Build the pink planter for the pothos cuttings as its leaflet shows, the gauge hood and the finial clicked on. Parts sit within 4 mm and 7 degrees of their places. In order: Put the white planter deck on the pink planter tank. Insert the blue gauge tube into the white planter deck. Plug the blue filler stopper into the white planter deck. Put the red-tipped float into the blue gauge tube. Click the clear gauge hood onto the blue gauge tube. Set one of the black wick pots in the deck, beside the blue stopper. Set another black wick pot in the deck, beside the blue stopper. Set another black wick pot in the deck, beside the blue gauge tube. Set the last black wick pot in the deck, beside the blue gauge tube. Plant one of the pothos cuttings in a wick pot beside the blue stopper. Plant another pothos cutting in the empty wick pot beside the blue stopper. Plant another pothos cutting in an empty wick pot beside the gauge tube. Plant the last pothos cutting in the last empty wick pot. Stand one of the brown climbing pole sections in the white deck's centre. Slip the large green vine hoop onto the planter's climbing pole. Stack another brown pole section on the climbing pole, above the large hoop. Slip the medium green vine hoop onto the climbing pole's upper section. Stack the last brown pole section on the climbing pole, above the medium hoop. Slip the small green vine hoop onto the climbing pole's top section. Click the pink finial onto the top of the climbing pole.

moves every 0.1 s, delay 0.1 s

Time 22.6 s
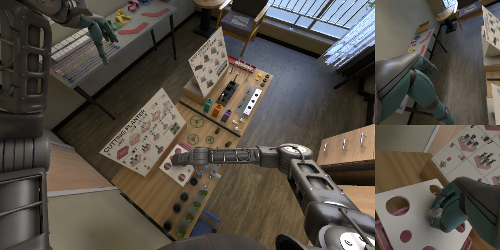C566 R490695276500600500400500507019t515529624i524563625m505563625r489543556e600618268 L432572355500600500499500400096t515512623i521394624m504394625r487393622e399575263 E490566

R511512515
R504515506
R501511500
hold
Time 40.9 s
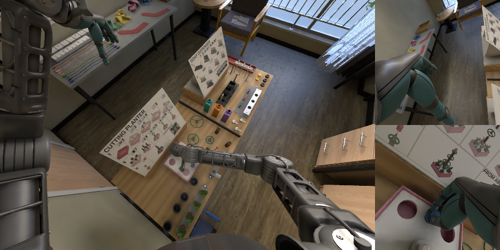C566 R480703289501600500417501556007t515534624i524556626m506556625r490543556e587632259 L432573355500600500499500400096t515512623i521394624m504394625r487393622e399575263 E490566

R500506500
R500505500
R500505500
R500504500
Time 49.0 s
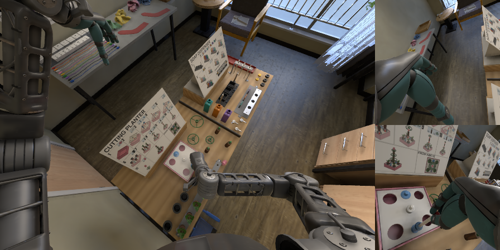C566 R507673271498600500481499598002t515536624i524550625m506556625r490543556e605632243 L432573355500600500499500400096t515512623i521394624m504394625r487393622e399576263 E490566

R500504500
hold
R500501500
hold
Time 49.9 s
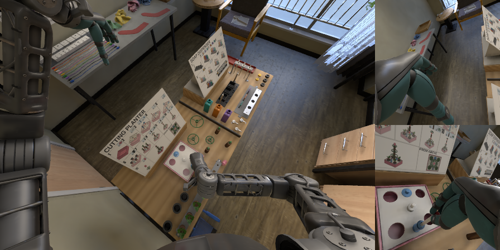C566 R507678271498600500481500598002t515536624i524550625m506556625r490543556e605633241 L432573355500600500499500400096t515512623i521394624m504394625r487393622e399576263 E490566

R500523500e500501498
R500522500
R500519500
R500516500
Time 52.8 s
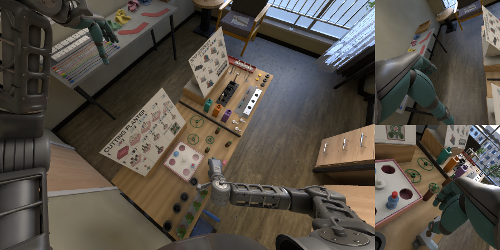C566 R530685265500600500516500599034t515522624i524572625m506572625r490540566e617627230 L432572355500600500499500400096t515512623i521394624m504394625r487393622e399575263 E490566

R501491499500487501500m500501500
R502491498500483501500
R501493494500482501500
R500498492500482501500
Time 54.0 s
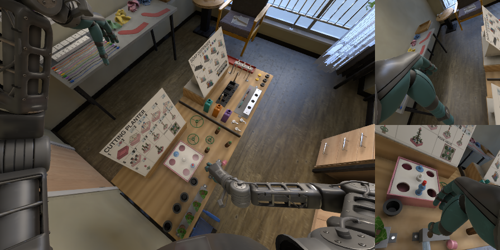C566 R531685257497600498446500584038t515520624i524574625m506574625r490540566e633607235 L432573355500600500499500400096t515512623i521394624m504394625r487393622e399576263 E490566

R502506494499482501500
R501506494499482501500
R501506494499481501500
R502506495499481501500
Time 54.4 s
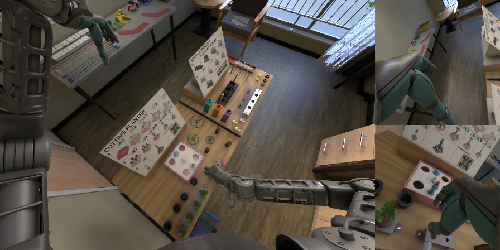C566 R532688254496600495422500562038t515520624i524574625m506574625r490540566e635601238 L432573355500600500499500400096t515512623i521394624m504394625r487393622e399575263 E490566

R502506496499482501500
R503507496499482500500
R503507496499481500500e497492517
R504507497498481500500
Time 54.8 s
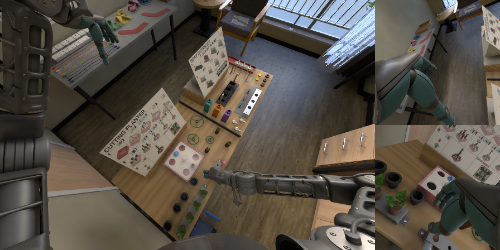C566 R533691251497600493407500538038t515520624i524574625m506574625r490540566e635597243 L432573355500600500499500400096t515512623i521394624m504394625r487393622e399575263 E490566

R504507498498482500500
R504508498498481500500
R504508498499481500500
R504507500499481500500
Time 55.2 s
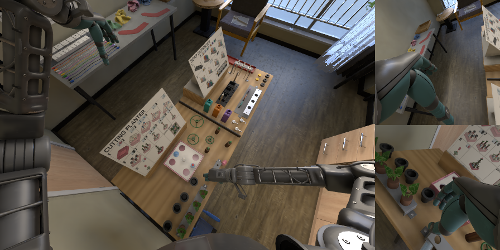C566 R535695250500600490400501510038t515520624i524574625m506574625r490540566e632594252 L432573355500600500499500400096t515512623i521394624m504394625r487393622e399576263 E490566

R505507500498481500500
R506506503499481500500
R506506503499482500500e488496519
R506507502498482499500e492504509
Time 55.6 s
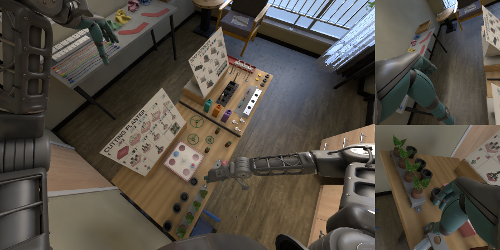C566 R537697251502599489401500485038t515520624i524574625m506574625r490540566e628591261 L432573355500600500499500400096t515512623i521394624m504394625r487393622e399576263 E490566

R505507501498481499500e492508506
R505506503499481500500e491506508
R506506504499481500500
R507506504499481499500
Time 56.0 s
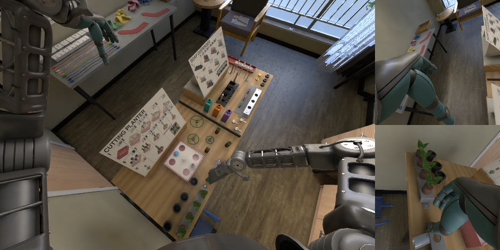C566 R540700252506599488411500455038t515520624i524574625m506574625r490540566e623593266 L432572355500600500499500400096t515512623i521394624m504394625r487393622e399575263 E490566

R506506504499481499500
R506507504499481499500
R507507504499482499500
R507507505499482499500
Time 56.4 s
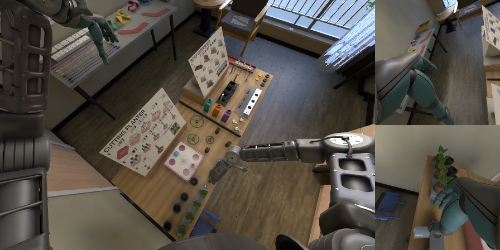C566 R543703254510599489428500431038t515520624i524574625m506574625r490540566e618596270 L432572355500600500499500400096t515512623i521394624m504394625r487393622e399575263 E490566

R507508505499481499500
R507508505499482499500e484503512
R507507504500485499500
R504504503500492499500
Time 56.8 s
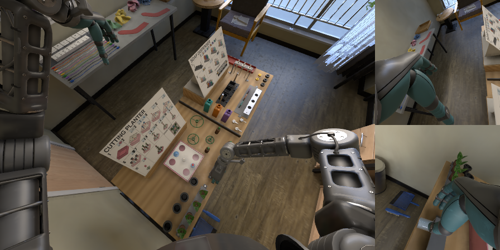C566 R546706255514599491446499416038t515520624i524574625m506574625r490540566e613597274 L432572355500600500499500400096t515512623i521394624m504394625r487393622e399575263 E490566

hold
hold
hold
R502504501500498500500
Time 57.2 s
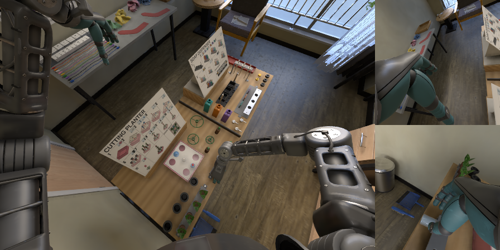C566 R547707256515599492452500412038t515520624i524574625m506574625r490540566e611598275 L432572355500600500499500400096t515512623i521394624m504394625r487393622e399575263 E490566

R503509501500496500500
R502513500
R502515499
R502515499
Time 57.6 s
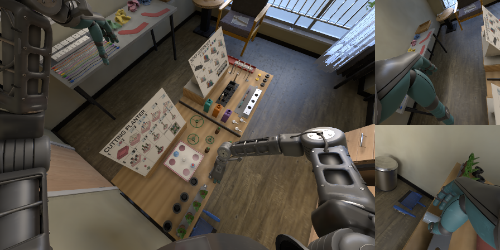C566 R548713256515598492456500410038t515520624i524574625m506574625r490540566e609601275 L432572355500600500499500400096t515512623i521394624m504394625r487393622e399575263 E490566

R502514499
R502513499
R502511499
hold
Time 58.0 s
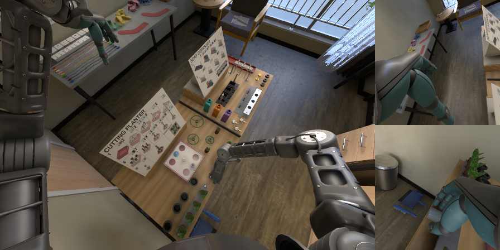C566 R549718256515598492456500410038t515520624i524574625m506574625r490540566e607604274 L432572355500600500499500400096t515512623i521394624m504394625r487393622e399575263 E490566

hold
R500500501
hold
Rt500504500i500496500m500495500
hold
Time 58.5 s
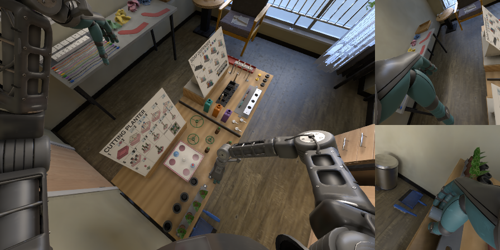C566 R549719256515599492456500410038t515520624i524574625m506574625r490540566e607604274 L432572355500600500499500400096t515512623i521394624m504394625r487393622e399575263 E490566

Rt500504500i500496500m500495500
Rt500503500i500496500m500495500
Rt500503500i500496500m500495500
Rt500503500i500496500m500495500
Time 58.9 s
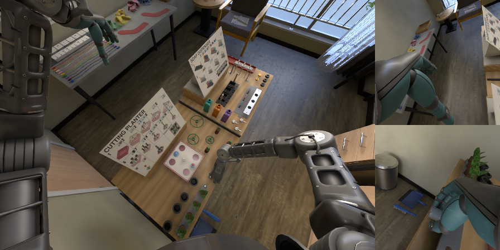C566 R549719256515599492456500410026t515525624i524568625m506566625r490540566e607604274 L432572355500600500499500400096t515512623i521394624m504394625r487393622e399575263 E490566

Rt500503500i500496500m500495500
Rt500499500i500496500m501500500
Ri500495500m500501500
R500500500t501506499i499498500m500496499
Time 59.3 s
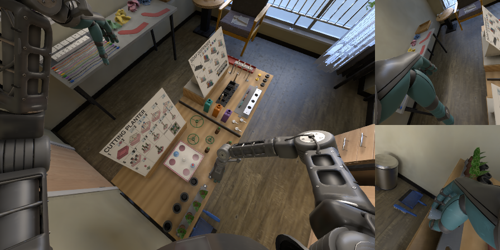C566 R549719256515599492456500410022t515526624i524564625m506563626r490540566e607604274 L432572355500600500499500400096t515512623i521394624m504394625r487393622e399575263 E490566

Rt502518496i499495498m499491497r500500498
Rt503528491i498490496m499487495r500500497
R501500499t503528490i498488495m499487494r500500497
R507498497t502528490i498486496m500485494r500500497
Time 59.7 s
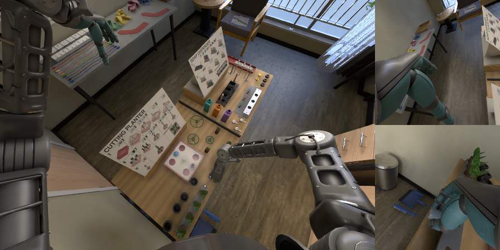C566 R549719256515599492456500410019t515529624i524563625m506562625r490540563e607604274 L432572355500600500499500400096t515512623i521394624m504394625r487393622e399575263 E490566

R513495494i498486495r500500497
R514486493501501502500r500500497e518485495
R511478493502503504500r500501497
R503477495503504505500
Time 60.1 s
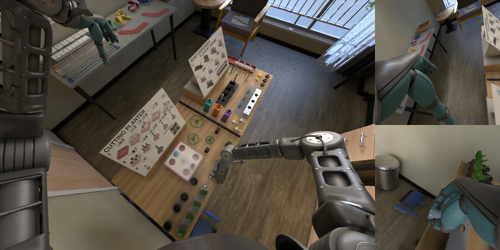C566 R554714253513599493455500411018t515528624i524562625m507562626r490540560e615599271 L432572355500600500499500400096t515512623i521394624m504394625r487393622e399575263 E490566

R493478495504505507500
R482476494505506509500i498488496r500501498
R476473493507508511500
R474473493508509513500
